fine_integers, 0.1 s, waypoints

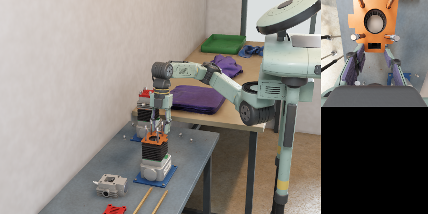R 616 92 189, 2 19 -98, 100 -8 0, 47. Base. Camera 188 1638 992, 24 -88 -40, -97 -25 -3
61573,9213,18872,-22054,-20396,-2184,4685,0,0,0

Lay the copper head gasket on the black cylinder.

61573,9213,17872,-22081,-20306,-2187,3821,1,-14,-10
